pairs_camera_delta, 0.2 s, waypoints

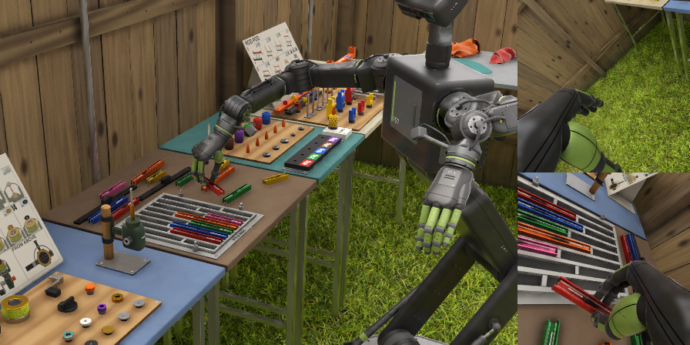R -148 21 2229, -5 90 43, -82 21 -54, 14, tips 15 32 124, 24 61 125, 6 61 125, -10 42 56, -22 41 51. L 347 122 1518, -2 92 39, 55 -31 78, 96, tips 15 12 123, 21 -106 124, 4 -106 125, -13 -107 122, -28 -104 102. Base. Camera 1753, 1 -92 -39

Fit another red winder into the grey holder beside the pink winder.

R: position x=+44 y=+43 z=-97 rotation rx=+1.2 ry=-21.9 rz=-8.2 grip=-13 thumb thumb_x=+1 thumb_y=+11 thumb_z=-3 index index_x=-1 index_y=-6 index_z=-2 middle middle_x=+0 middle_y=-6 middle_z=-2 ring ring_x=+0 ring_y=-1 ring_z=+1 little little_x=+1 little_y=-1 little_z=+1 | L: position x=+0 y=+0 z=+0 rotation rx=+0.0 ry=+0.1 rz=-0.1 | base forward=+0 left=+0 turn_left=+0.0
